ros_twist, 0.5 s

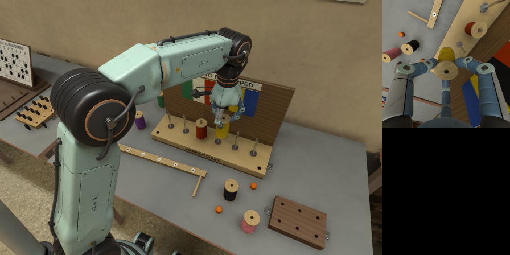R 446 -165 237, -1 0 -100, 100 -1 -1, 40, tips 0 -27 146, 24 14 146, -25 14 146. Base. Camera -34 -297 753, 59 31 -75, 42 -90 -4

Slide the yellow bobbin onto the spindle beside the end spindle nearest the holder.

twist: {linear: {x: 0.066, y: -0.131, z: -0.005}, angular: {x: 0.00, y: 0.00, z: 0.00}}
gripper: {position: 0.025}
thumb: {thumb_x: 0.000, thumb_y: 0.000, thumb_z: 0.000}
index: {index_x: 0.000, index_y: 0.000, index_z: 0.000}
middle: {middle_x: 0.000, middle_y: 0.000, middle_z: 0.000}
cmd_vel: {linear: {x: 0.000, y: 0.000}, angular: {z: 0.000}}
